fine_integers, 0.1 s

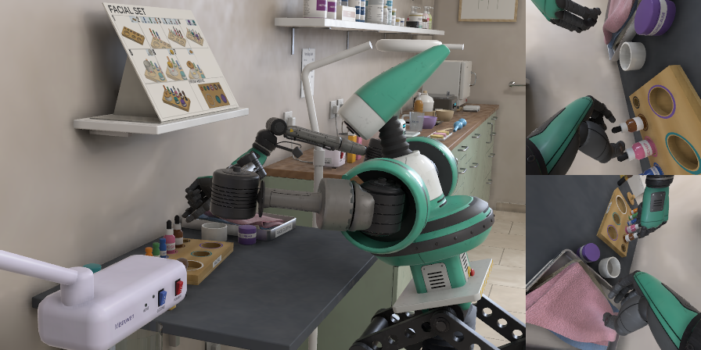R 616 -261 892, 34 -28 -90, 25 95 -20, 26, tips 15 26 124, 21 68 125, 4 67 125, -13 67 122, -27 70 109. L 641 25 887, 59 49 -65, -63 78 2, 23, tips 15 -20 124, 15 -74 126, 6 -43 74, -10 -40 66, -21 -39 60. Base. Camera -240 1652 1343, 38 -91 -18, -92 -39 2
61560,-26109,89163,2977,27214,-3437,2593,1476,2636,12414,2103,6752,12523,424,6706,12532,-1284,6745,12169,-2745,6956,10936,64141,2538,88719,-7555,21760,3744,2348,1455,-2022,12447,1480,-7391,12582,625,-4348,7425,-981,-4019,6595,-2117,-3876,5981,0,0,0

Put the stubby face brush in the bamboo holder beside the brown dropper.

61545,-26086,89184,2977,27209,-3445,2594,1473,2649,12413,2104,6746,12525,422,6699,12535,-1288,6751,12166,-2744,6921,10939,62967,3793,89370,-6970,21916,3478,2345,1466,-2031,12449,1437,-7374,12559,618,-4308,7375,-984,-4022,6554,-2092,-3868,5985,0,14,-1
